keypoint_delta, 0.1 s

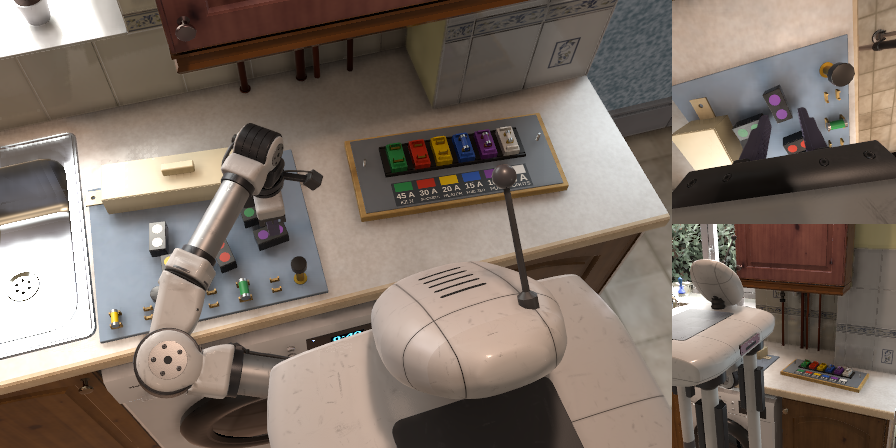R -132 1148 693, 1 100 1, 21 1 -98, 38. Base. Camera 1252, -1 86 51, 100 1 0

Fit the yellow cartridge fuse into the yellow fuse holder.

R452500473499500501500500501 B500500500
